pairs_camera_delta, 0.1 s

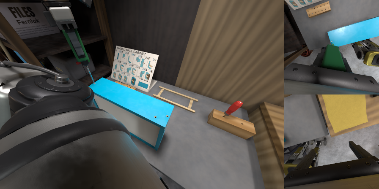R 456 237 49, 1 72 69, 82 39 -42, 110. L -242 -173 363, 1 71 70, 51 60 -61, 42. Base. Head 50 44. Camera 542, 0 -72 -69

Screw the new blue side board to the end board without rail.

R: position x=-1 y=-2 z=+1 rotation rx=-0.1 ry=+0.0 rz=+0.0 | L: position x=+0 y=+7 z=+8 rotation rx=-0.6 ry=+0.2 rz=+0.4 grip=-10 | base forward=+0 left=+0 turn_left=+0.0
